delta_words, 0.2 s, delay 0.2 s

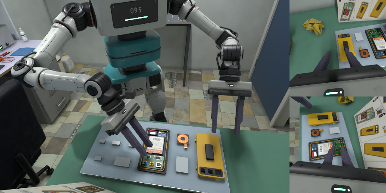R -26 516 371, 50 82 -28, -49 0 -87, 28. L 248 493 414, -11 79 -61, -98 0 19, 62. Base. Camera 585, -3 62 78, 100 6 0

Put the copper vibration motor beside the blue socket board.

R left 40 up 6 away 33 tipaway 1 cw 18 tipleft 1 L right 0 tipaway 0 B500500500
